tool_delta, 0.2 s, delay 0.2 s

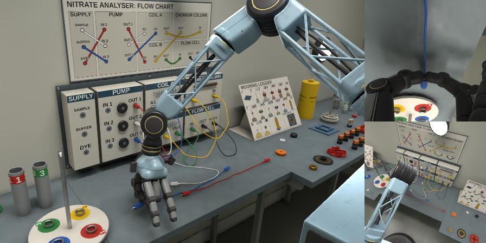R -103 612 812, -11 98 -15, 61 -5 -79, 0, tips 0 -14 158, 30 118 162, 0 9 160, -30 116 164. Base. Camera 652, 1 37 93, 100 -3 0

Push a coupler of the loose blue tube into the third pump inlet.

R497501488t500503499i500497502m500495497r500499500 B500500500
